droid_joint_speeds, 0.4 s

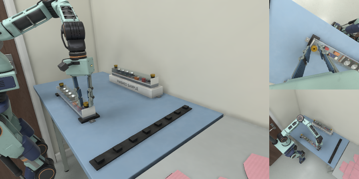R joints 11 63 -69 101 65 66 34, 306 -422 81, 0 0 -100, -70 72 0, 33. Torso joints 409. Base. Camera 97 -1054 355, 56 75 -34, 79 -61 -4

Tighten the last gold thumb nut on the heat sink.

[0.12, -0.22, 0.28, 0.00, -0.26, -0.23, -1.99, 0.76, 0.002, 0.000, 0.000, 0.000]
